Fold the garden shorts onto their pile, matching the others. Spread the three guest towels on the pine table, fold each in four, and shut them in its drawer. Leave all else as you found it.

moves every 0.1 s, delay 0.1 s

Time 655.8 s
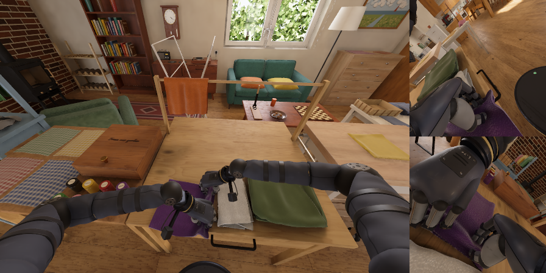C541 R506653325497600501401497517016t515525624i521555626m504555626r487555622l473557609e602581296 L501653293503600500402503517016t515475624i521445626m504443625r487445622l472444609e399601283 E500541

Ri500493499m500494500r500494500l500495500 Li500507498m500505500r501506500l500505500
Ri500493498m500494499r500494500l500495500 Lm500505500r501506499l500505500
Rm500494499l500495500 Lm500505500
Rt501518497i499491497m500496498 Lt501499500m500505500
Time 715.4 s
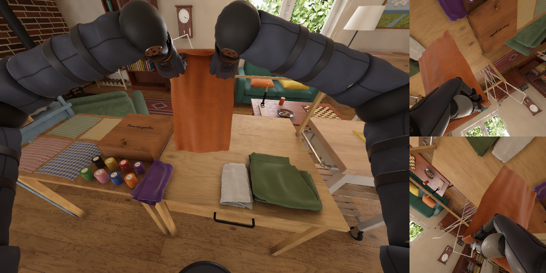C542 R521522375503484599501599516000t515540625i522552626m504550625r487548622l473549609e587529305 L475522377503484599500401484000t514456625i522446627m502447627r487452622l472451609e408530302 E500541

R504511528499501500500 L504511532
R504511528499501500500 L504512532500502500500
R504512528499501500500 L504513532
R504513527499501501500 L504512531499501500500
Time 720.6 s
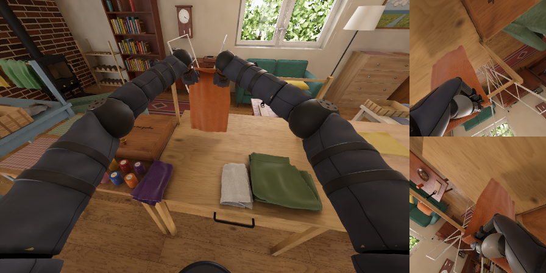C542 R528550426508491599501600509000t515540625i522552626m504550625r487548622l473549609e564544313 L483550434508491599499400491000t514456625i522446627m502447627r487452622l472451609e448544315 E500541

hold
hold
hold
hold
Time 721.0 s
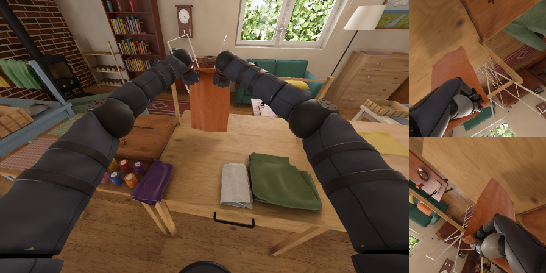C542 R528550426508491599501600509000t515540625i522552626m504550625r487548622l473549609e564544313 L483550434508491599499400491000t514456625i522446627m502447627r487452622l472451609e448544315 E500541

hold
hold
hold
hold
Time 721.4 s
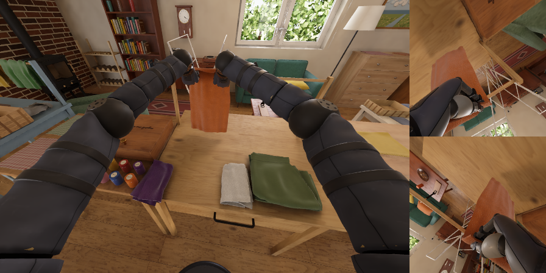C542 R528550426508491599501600509000t515540625i522552626m504550625r487548622l473549609e564544313 L483550434508491599499400491000t514456625i522446627m502447627r487452622l472451609e448544315 E500541

hold
hold
hold
hold
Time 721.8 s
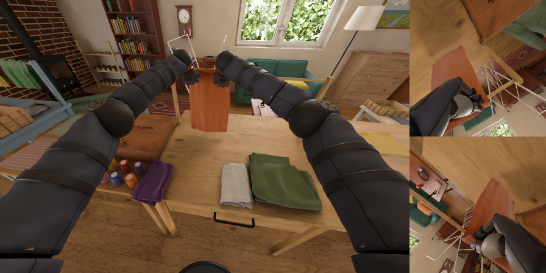C542 R528550426508491599501600509000t515540625i522552626m504550625r487548622l473549609e564544313 L483550434508491599499400491000t514456625i522446627m502447627r487452622l472451609e448544315 E500541

hold
hold
R498504500498500501500 L497504500498500500500
R495510500496500501500 L495509501497500500500
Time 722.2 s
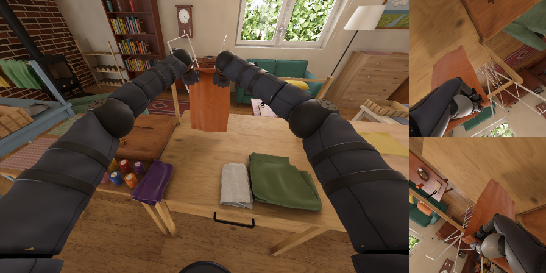C542 R528551426508492599500600508000t515540625i522552626m504550625r487548622l473549609e564544313 L482551434508492599499400492000t514456625i522446627m502447627r487452622l472451609e448544315 E500541

R494513500496500500500 L495513501496500500500
R496514500496500500500 L496514500496500500500
R498515499495500500500 L497515498496500501500
R499515495495500500500 L498515495495500501500
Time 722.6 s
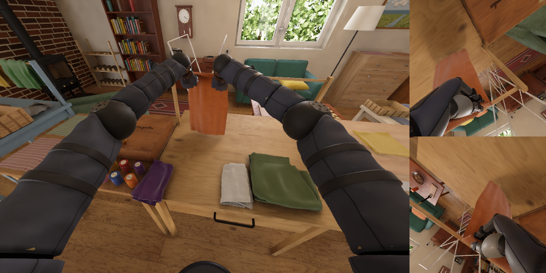C542 R526558426508499600500600501000t515540625i522553626m504550625r487548622l473549609e561546314 L481558434508498600500400498000t514456625i522446627m502447627r487452622l472451609e449546315 E500541

R497514482494500501500 L497514483494500500500
R495514470493500501500e524502498 L495514470493500500500e457504499
R494516461492500501500e527502497 L492517460492500501500e451503496
R493519454491500501500e528505496 L491519454491500501500
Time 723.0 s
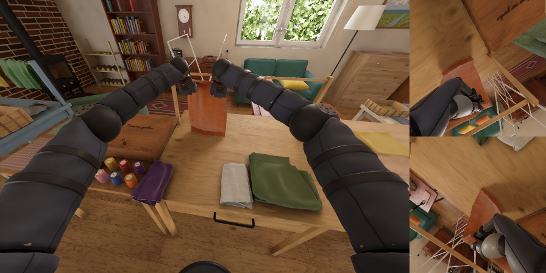C542 R524565414508509599499600491000t515540625i522553626m504550625r487548622l473549609e569548313 L479565422508509599501400509000t514456625i522446627m502447627r487452622l472451609e433548314 E500541

R493523454491500500500 L492524454490500500500
R495527460491500500500 L494527459490500500500
R495530464491500501500 L495530464491500501500
R495533465491500501500 L495533465491500501500
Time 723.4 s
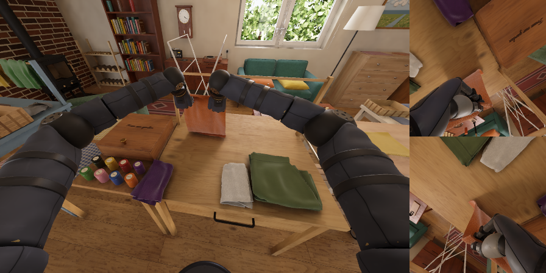C542 R521577396507522597498597478000t515540625i522553626m504550625r487548622l473549609e578552312 L476577404508522597502402522000t514456625i522446627m502447627r487452622l472451609e419552311 E500541

R496534466491501501500 L495534466491500501500
R496534467491501501500 L495535466491500500500
R495533467491500501500 L495534466491500500500
R495533467491500500500 L495533467491500501500e486508493
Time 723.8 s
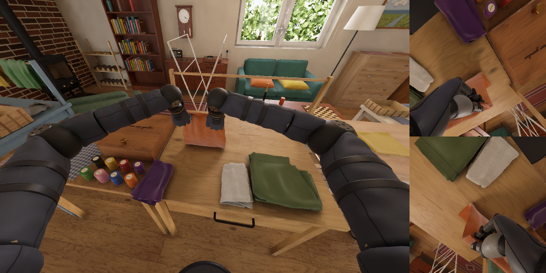C542 R519592381507535593497594465000t515540625i522553626m504550625r487548622l473549609e581558311 L473592389508535593503406535000t514456625i522446627m502447627r487452622l472451609e411558308 E500541

R496533467492500500500 L495534467492500501500
R496533466493500501500 L495534466493500500500
R495534466493501501500 L495534466492500500500
R495533467493501501500 L495533467492500501500
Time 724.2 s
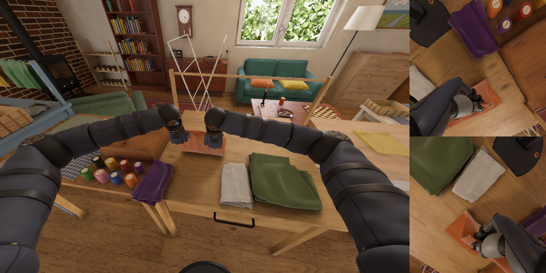C542 R517608366508545589496589455000t515540625i522553626m504550625r487548622l473549609e583566309 L471608374508545589504411545000t514456625i522446627m502447627r487452622l472451609e404563304 E500541

R495533468493501501500 L495533468493501501500
R496532468492500500500 L496532468493501500500
R496530469492500500500 L496531469493500500500
R496529470493501501500 L496529471493500501500
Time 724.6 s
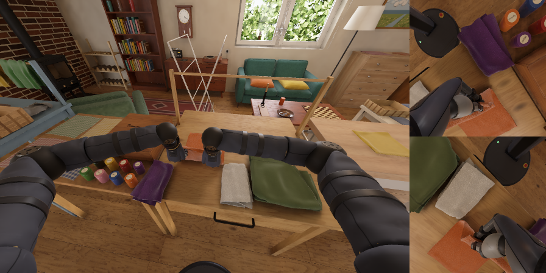C542 R515622352508555583495584445000t515541625i522553626m504550625r487548622l473549609e584574307 L469622359508554583505416554000t514456625i522446627m502447627r487452622l472451609e400569300 E500541

R496528472494501501500 L496527473493501501500
R497527473494500501500 L496527473493501501500
R497525474494501501500 L497526474494501500500
R497524476494501500500 L497524475494501500500
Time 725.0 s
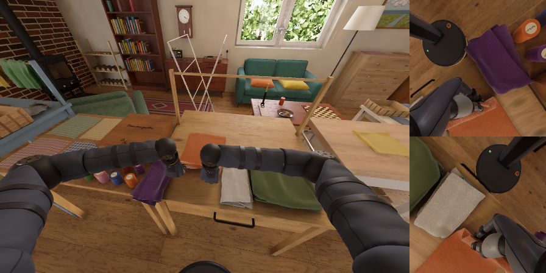C542 R513633341508562578494579439000t515541625i522553626m504550625r487548622l473549609e584580306 L468633349508562578507421561000t514456625i522446627m502447627r487452622l472451609e398573298 E500541

R497522478494501500500 L496522477494500501500
R497520479494501501500 L497519480495500501500
R498517481495501501500 L498517482495501500500
R499515483496500501500 L498516484496501500500
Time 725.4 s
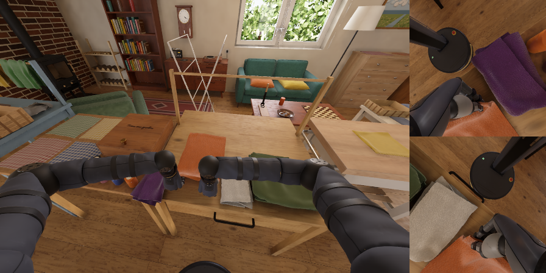C542 R512644330509569572492573432000t515541625i522553626m504550625r487548622l473549609e583587303 L466644338508568572508427568000t514456625i522446627m502447627r487452622l472451609e396578294 E500541

R498513486497501500500 L498514486497501500500
R499512488497501500500 L498511488497501500500
R499508492 L499507491497501500500
R500503496 L500503496
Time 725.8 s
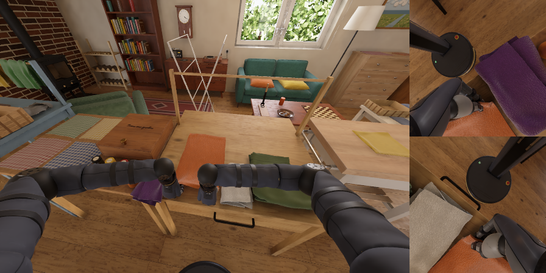C542 R511649325509572569491570429000t515541625i522553626m504550625r487548622l473549609e582590302 L466649332509572569509430571000t514456625i522446627m502447627r487452622l472451609e395580293 E500541

R500500499
R500500500499500500500
hold
R500499500
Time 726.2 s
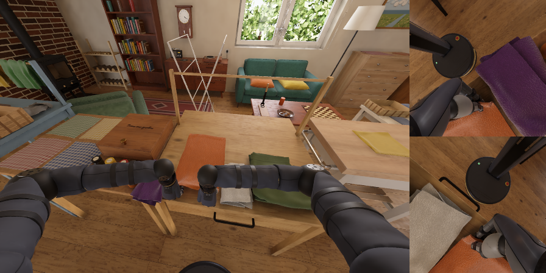C542 R511649324509572569491569428000t515541625i522553626m504550625r487548622l473549609e582590302 L465649332509572569509431571000t514456625i522446627m502447627r487452622l472451609e395580293 E500541

Rt505537480l500501500 Lt506461480i497523490m503514493l500499500
R499500499t503523488i498487494m500499497r500506501l499506501 L499500499t504476489i498512495m502505496r499494500l499493501
R498500498t500498498i499506499m500511500r499516501l498517501 L497500498t502504498i499493499m501490498r499484501l499483501
R497500497t500482500i499516500m500516500r499523500l499525500 L497500498t501520500i499488499m499483499r499477499l500476500
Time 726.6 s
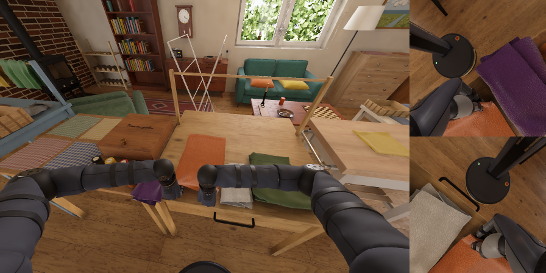C542 R510649324509572569491569428000t515541624i523554626m504553624r487554623l472555610e581590302 L465649332509572569509431571000t514455625i522444627m504444626r487446623l471444610e394580292 E500541

R497500496t500478501i499520499m501521501r500518499l500519499 L497500498t502524499i498483499m500484498r500482499l501482499
R497500497t500480501i498517499m500514500r501511499l501509499 L497500498t501524500i499484499m500488500r501490499
R497499498t500492500i499507499m500507500l501503499 L498500498t500510500i500492500m500495500r501496500l501496499
R498500498t500499500i499501500m500501500 L498500498m500499500
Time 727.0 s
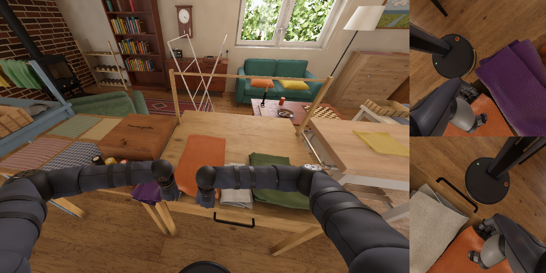C542 R509649323509572569491569428038t515520624i521574625m504573625r487573622l472573609e580591302 L464649331510572569509431571038t515480624i521427625m504427625r487428622l472426609e393580292 E500541

R498500497 L498500499t500499500i500501500
Li500501500
Lt500499500
hold
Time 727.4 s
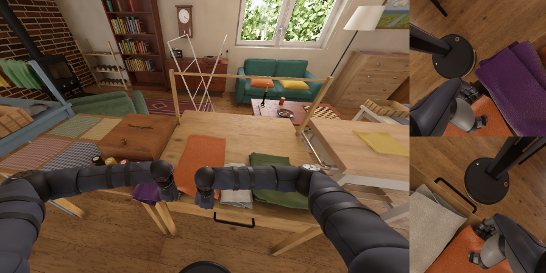C542 R508649322509572569491569428036t515521625i521573625m504573625r487573622l472575609e580591302 L463649331509572569509431571036t515479624i521427626m504428625r487427622l472425609e393580291 E500541

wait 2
L499499499
R499500498 L499499497
R499500495 L499500494499500501500
R499499492499500500500 L499500491
R499499491498500501500 L499499490498500500500
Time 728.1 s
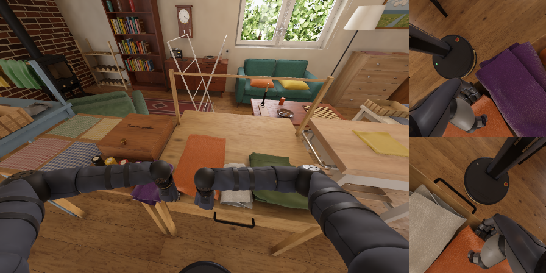C542 R508649321509572568491569428036t515521625i521573625m504573625r487573622l472575609e580591302 L463649329509573568510431572036t515479624i521427626m504428625r487427622l473425609e392580291 E500541

R498499491498500501500e500498501 L499499490498500500500
R499499491498500500500 L498499491498500500500
R499499492498500500500 L498499492498500500500
R499499493498500500500 L499499492498500500500
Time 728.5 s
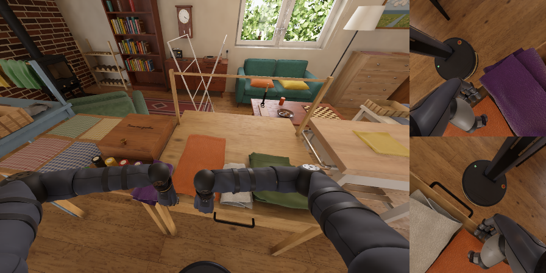C542 R508649317509574566490567426036t515521625i521573625m504573625r487573622l472575609e580591302 L462649325509574566510433574036t515479624i521427626m504428625r487427622l472425609e391579290 E500541

R499498494498500500500 L499498493498500501500
R499497495498500500500 L499498494498500501500
R499495495497500501500 L500496495497500500500
R499492496495500501500 L500492496496500500500
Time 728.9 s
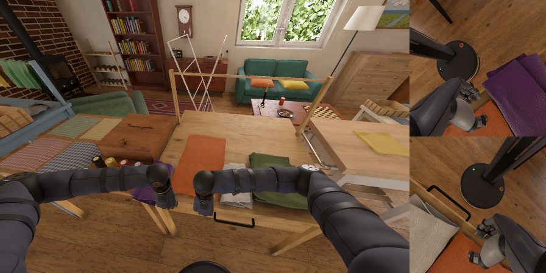C542 R507648314509576564490565424036t515521625i521573625m504573625r487573622l472575609e579591302 L461648322508576564510435576036t515479624i521427626m504428625r487427622l472425609e391579289 E500541

R500487497495500500500 L500486497495500501500e500489505
R500481498495500500500 L500480498494500501500
R500475498494500501500 L500476498494500501500
R500474498494501501500 L499474498495500501500
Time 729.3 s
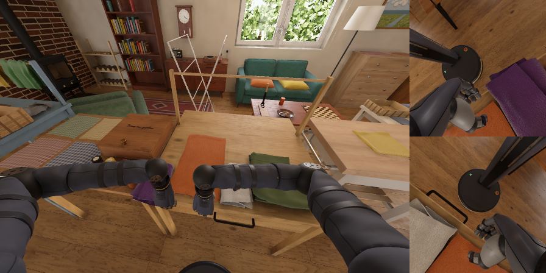C542 R507641312507582557490558419036t515521625i521573625m504573625r487573622l472575609e580588303 L461641320508582557511442581036t515479624i521428626m504428625r487427622l472425609e391574291 E500541

R500478499496501500500 L499477499496500500500
R499484499497500500500 L500484500497500500500
R499492500 L500492500
hold
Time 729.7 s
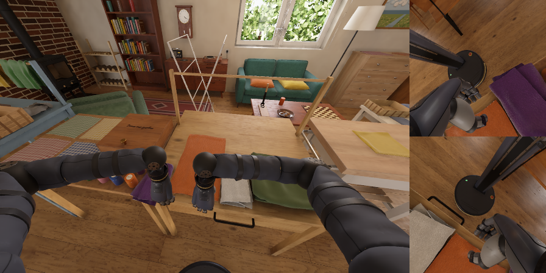C542 R507633312507585552489553416036t515521625i521573625m504573625r487573622l472575609e580585305 L461633320508585553511447584036t515479624i521428626m504428625r487427622l472425609e391571292 E500541

R500500500
hold
B502500499
B511500494
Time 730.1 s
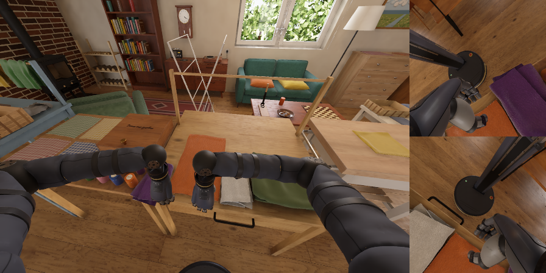C542 R507633312507585552489553416036t515521625i521573625m504573625r487573622l472575609e580585305 L461633320507585553511447584036t515479624i521428626m504428625r487427622l472425609e391571292 E500541

B526500487
B540499480
B546499476
R502502504 L502502504 B544499478
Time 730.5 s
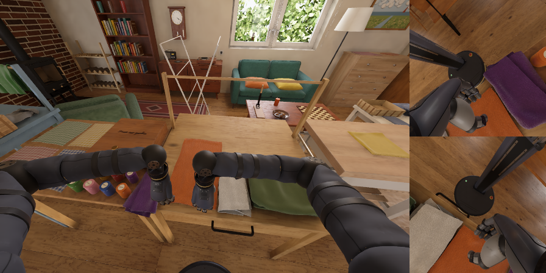C542 R507633312507585552489553416036t515521625i521573625m504573625r487573622l472575609e580585305 L461633320507585553511447584036t515479624i521428626m504428625r487427622l472425609e391571292 E500541

B533499484
L499498495 B517500492
hold
L499497493
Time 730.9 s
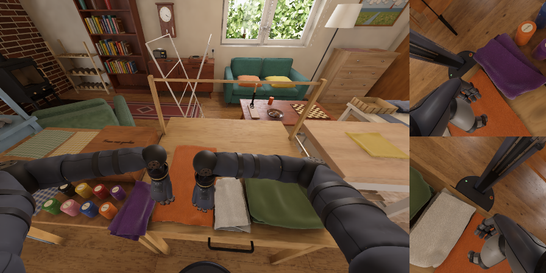C542 R507633311507585552489552415036t515521625i521573625m504573625r487573622l472575609e579585302 L461633319507585552511447584036t515479624i521428626m504428625r487427622l472425609e390571290 E500541

R499498496
hold
hold
hold
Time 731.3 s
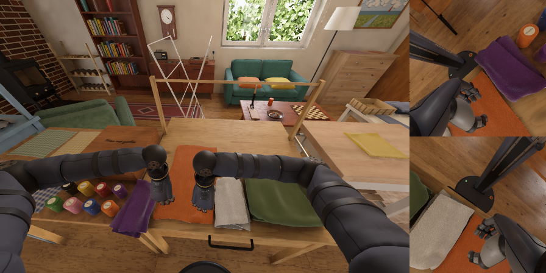C542 R507633312507585552489553416036t515521625i521573625m504573625r487573622l472575609e580585304 L461633319507585553511447584036t515479624i521428626m504428625r487427622l472425609e390571292 E500541

hold
R500497502500503501500 L500497501499496499500
R500497508499507502500 L500497507498492499500
R500496514497512502500 L499496512497488498500
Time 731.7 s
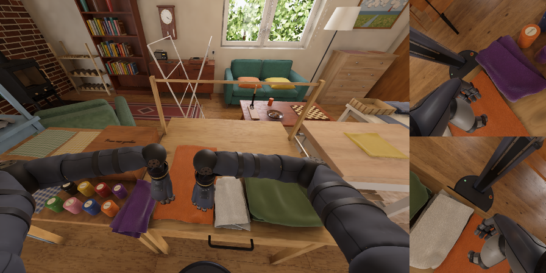C542 R507632314508585551484552416036t515521625i521573625m504573625r487573622l472575609e580585305 L461632321505585552506448585036t515479624i521428626m504428625r487427622l472425609e391571293 E500541

R500495517497515503500 L499494514497485497500
R499494517497516504500 L499494515497483497500
R499494516497516504500 L499494514496483497500
R500495517497516503500 L499495514496483497500
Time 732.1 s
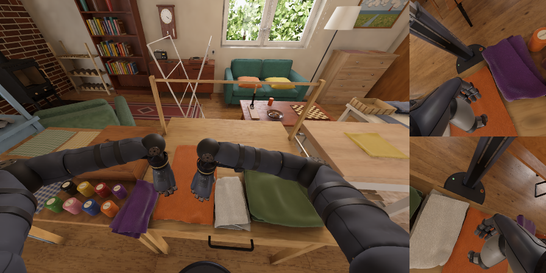C542 R507630321515588544462546420036t515521625i521573625m504573625r487573622l472575609e581585305 L460630327496588547482453586036t515479624i521428626m504428625r487427622l472425609e392571293 E500541

R500495518497515503500 L499495516496483497500
R500496518497515504500 L499496516496483497500
R500496517498516504500 L499496515497483497500
R501496517497516503500 L499497514497483498500
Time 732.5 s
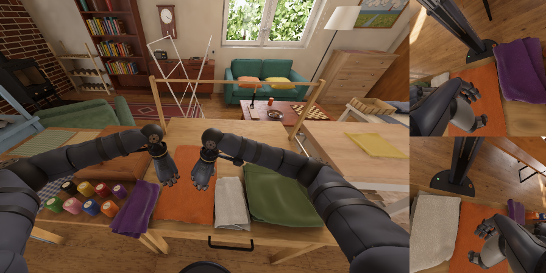C542 R507628328520591535441540430036t515521625i521573625m504573625r487573622l472575609e582585304 L460628334489591540458459581036t515479624i521428626m504428625r487427622l472425609e393571294 E500541

R501497517497516503500 L500497515496483498500
R500498517497516504500 L500498516496484497500
R501498517497515504500 L499498516497484497500
R501498516498515503500 L499498515497483497500e503498503
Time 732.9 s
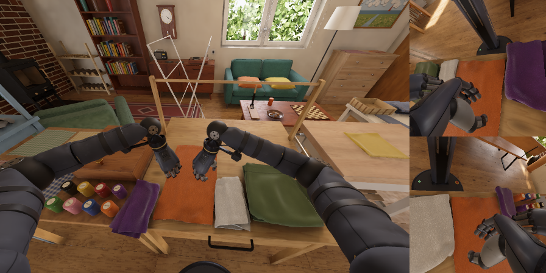C542 R507627335523594525424533445036t515521625i521573625m504573625r487573622l472575609e582585304 L459627340483594531437466570036t515479624i521428626m504428625r487427622l472425609e395572295 E500541

R501498516498516503500 L500498515496483497500
R501499516497516504500 L500498515496483497500
R501499516497516504500 L500499515497483497500
R501499516497516503500 L500499516497483497500
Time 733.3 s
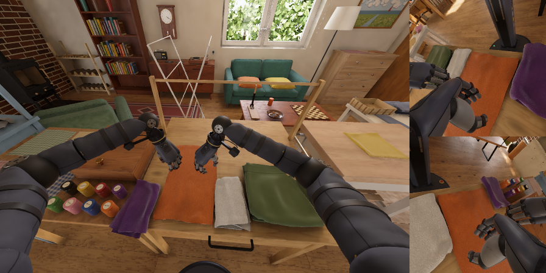C542 R508626342523596515411527464036t515521625i521573625m504573625r487573622l472575609e582586304 L459626347481596520419473552036t515479624i521428626m504428625r487427622l472425609e396572297 E500541

R501499516497515503500 L500499516496483497500
R502499516498515503500 L500499515496483497500
R503499516498516504500 L501499515497483497500
R503499516497516504500 L501499515497484497500
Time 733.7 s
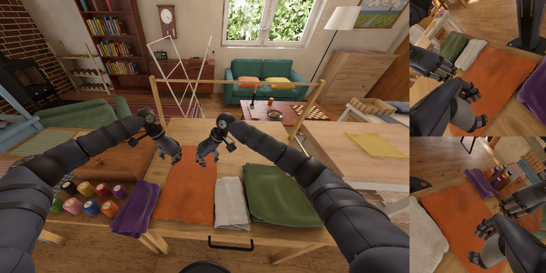C542 R509626349520598506403521486036t515521625i521573625m504573625r487573622l472575609e582586303 L459626353482598509407480530036t515479624i521428626m504428625r487427622l472425609e399573298 E500541

R503500516497516503500 L501500515497484498500
R502501515499516503500 L501501515498483498500
R502501515501516503500 L501501515500482497500e499498500
R503501514502517502500 L501501514502482497500
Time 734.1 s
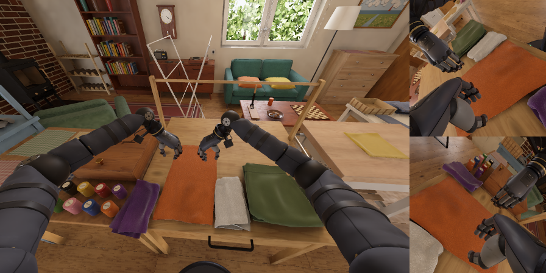C542 R510626356516599499402516510036t515521625i521573625m504573625r487573622l472575609e582587303 L460626360484599501401484506036t515479624i521428626m504428625r487427622l472425609e400573299 E500541

R503502513502517502500 L500501514502483498500
R503503513502517502500 L501503514501483498500
R503503514502517502500e505500498 L502504514501483497500
R503504515502517502500 L502505514502483497500
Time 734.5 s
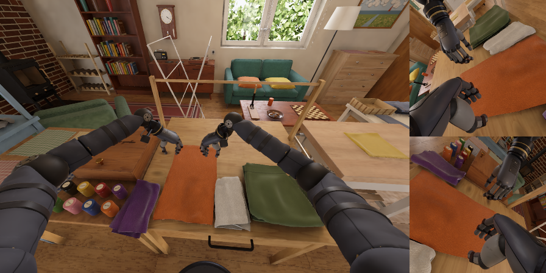C542 R511628362512599498407512536036t515521625i521573625m504573625r487573622l472575609e584588302 L461628366488599499403488479036t515479624i521428626m504428625r487427622l472425609e400574299 E500541

R503505514502517502500 L501505514502483498500
R502506513502516502500 L501505514501483498500
R503506513502516503500 L502506514501483498500
R503507513501517503500 L502507514502482498500
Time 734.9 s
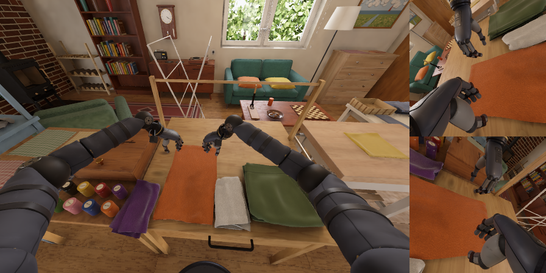C542 R512630368508600498419508558036t515521625i521573625m504573625r487573622l472575609e584590301 L461630372491600498411492454036t515479624i521428626m504428625r487427622l472425609e400575299 E500541

R503507513501517502500 L502507514502482497500
R502507514502517502500 L501507514502483497500
R502508514502517502500 L501508515501483498500
R503508513502517502500 L502508515501483498500e505500503
